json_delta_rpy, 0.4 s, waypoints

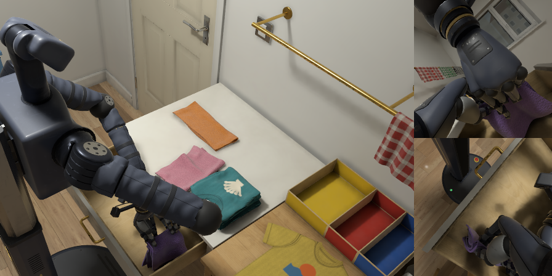R 221 -257 791, 0 -71 -71, 0 71 -71, 5, tips 13 28 125, 21 47 125, 4 49 125, -12 46 121, -28 89 109. L 309 -259 791, 0 -71 -71, -1 71 -71, 3, tips 17 -35 125, 20 -54 127, 5 -52 128, -13 -47 122, -28 -49 110. Base. Camera -218 -979 2095, 49 53 -69, 77 -63 6

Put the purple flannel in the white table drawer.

{"right": {"position": {"x": -0.7, "y": 45.6, "z": -41.2}, "rotation": {"roll": 1.2, "pitch": -0.1, "yaw": 0.1}, "grip": 0.00, "thumb": {"thumb_x": 5.2, "thumb_y": 30.5, "thumb_z": -11.4}, "index": {"index_x": -1.5, "index_y": -14.3, "index_z": -6.7}, "middle": {"middle_x": 1.0, "middle_y": -8.2, "middle_z": -4.1}, "ring": {"ring_x": 0.3, "ring_y": -2.1, "ring_z": -0.6}, "little": {"little_x": 0.3, "little_y": 1.0, "little_z": 0.0}}, "left": {"position": {"x": -0.2, "y": 46.5, "z": -42.1}, "rotation": {"roll": 1.7, "pitch": -0.3, "yaw": 0.0}, "grip": 0.01, "thumb": {"thumb_x": 1.2, "thumb_y": -27.4, "thumb_z": -11.5}, "index": {"index_x": -0.3, "index_y": 20.4, "index_z": -8.8}, "middle": {"middle_x": -0.1, "middle_y": 11.0, "middle_z": -6.3}, "ring": {"ring_x": 0.0, "ring_y": 0.1, "ring_z": 0.0}}, "base": {"forward": 0.1, "left": 0.0, "turn_left": 0.0}}
